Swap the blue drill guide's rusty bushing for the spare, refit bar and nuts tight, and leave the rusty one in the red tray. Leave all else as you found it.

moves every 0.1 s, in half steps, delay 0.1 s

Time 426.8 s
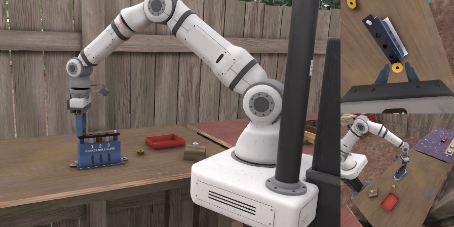C512 R422586552500600500500500400042e494479518

R500500500500500500474
R500500500
hold
hold
hold
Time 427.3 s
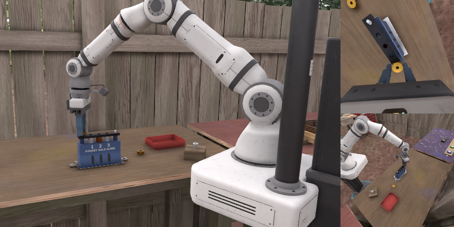C512 R422586552500600500500500400028e494479518

hold
hold
hold
R502498500500454500500
R502498500500408500500
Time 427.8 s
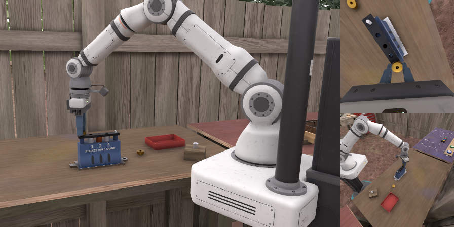C512 R422586552500600500513500401027e494479518

R502498500500388500500
R502498502500388500500
R500498502498388500500
R500498502498386500500
